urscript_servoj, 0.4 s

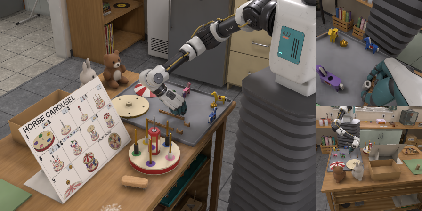R joints -20 55 89 83 -100 -111, 130 -473 829, -28 -12 -95, -40 92 0, 17, tips 15 24 124, 15 69 125, 7 43 74, -10 40 66, -22 39 59. Torso joints 455. Base. Camera 1169 704 1860, -52 -66 -54, -79 62 0
servoj([-0.3536, 0.9675, 1.5608, 1.4445, -1.7428, -1.9291])
rq_move(210)
set_thumb([0.015, 0.024, 0.124])
set_index([0.015, 0.069, 0.125])
set_middle([0.007, 0.043, 0.074])
set_ring([-0.010, 0.040, 0.066])
set_little([-0.022, 0.039, 0.059])
set_torso([0.455])
set_base([0.000, 0.000, 0.0000])

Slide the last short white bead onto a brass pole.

rq_move(229)
set_thumb([0.015, 0.029, 0.124])
set_index([0.015, 0.065, 0.125])
set_little([-0.021, 0.040, 0.059])
set_base([0.000, 0.000, 0.0001])
